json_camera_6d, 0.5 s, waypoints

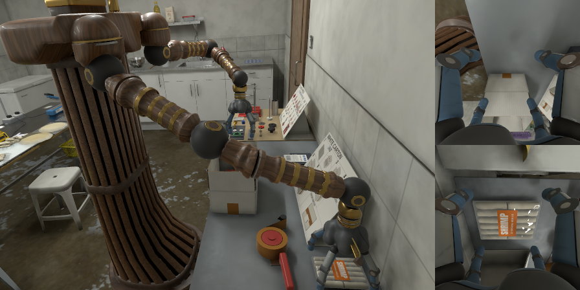R 386 379 866, 7 89 44, -62 -31 72, 188, tips 0 -104 179, 104 0 179, 0 104 179, -104 0 179. L 123 -64 1468, 3 98 19, 82 -13 56, 155, tips 0 87 178, 87 0 179, 0 -87 179, -88 0 179. Base. Camera 1544, -7 -90 -43
{"right": {"position": [0.386, 0.379, 0.866], "rotation": [-0.783, 0.322, -0.532, -0.618, -0.312, 0.721], "gripper": 0.188, "thumb": [0.000, -0.104, 0.179], "index": [0.104, 0.000, 0.179], "middle": [0.000, 0.104, 0.179], "ring": [-0.104, 0.000, 0.179]}, "left": {"position": [0.123, -0.064, 1.468], "rotation": [-0.573, -0.141, 0.807, 0.819, -0.131, 0.559], "gripper": 0.155, "thumb": [0.000, 0.087, 0.178], "index": [0.087, 0.000, 0.179], "middle": [0.000, -0.087, 0.179], "ring": [-0.088, 0.000, 0.179]}, "base": [0.000, 0.000, 0.000]}

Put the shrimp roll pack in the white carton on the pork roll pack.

{"right": {"position": [0.389, 0.402, 0.877], "rotation": [-0.789, 0.321, -0.524, -0.610, -0.304, 0.732], "gripper": 0.163, "thumb": [0.000, -0.090, 0.179], "index": [0.090, 0.000, 0.179], "middle": [0.000, 0.092, 0.178], "ring": [-0.090, 0.000, 0.178]}, "left": {"position": [0.122, -0.065, 1.469], "rotation": [-0.573, -0.140, 0.807, 0.819, -0.130, 0.559], "gripper": 0.155, "thumb": [0.000, 0.087, 0.178], "index": [0.087, 0.000, 0.179], "middle": [0.000, -0.087, 0.179], "ring": [-0.088, 0.000, 0.178]}, "base": [0.000, 0.000, 0.000]}
